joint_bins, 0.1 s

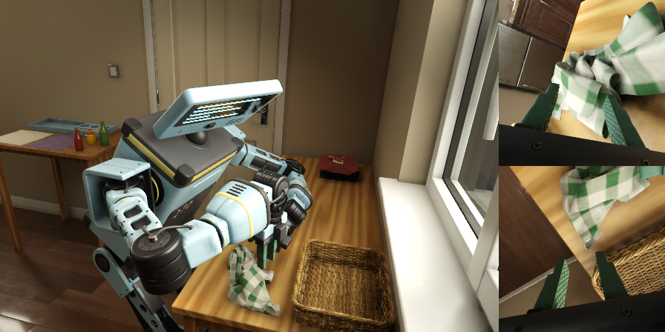R joints 125 40 -79 115 98 -101 85, 449 -158 944, 0 -1 -100, 16 99 -1, 35. L joints 89 43 -81 119 107 -35 55, 378 -13 821, -16 -89 -43, -19 45 -87, 56. Torso joints 338. Base. Camera 731 -885 1508, -39 84 -37, 90 43 3

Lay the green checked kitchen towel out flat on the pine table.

128 128 128 128 128 128 128 81 129 127 127 128 127 129 135 134 128 128 128 128
